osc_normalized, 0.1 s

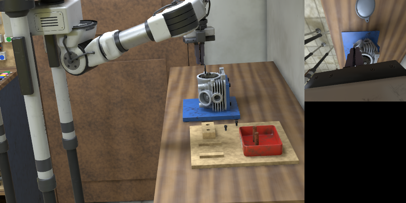R 621 265 175, 0 -3 -100, 98 21 -1, 4. Base. Camera 628 -1573 657, -10 94 -32, 99 8 -8

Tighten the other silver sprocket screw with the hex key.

[0.046, 0.005, 0.001, -0.002, 0.000, -0.165, 1.00, 0.000, 0.000, 0.000]
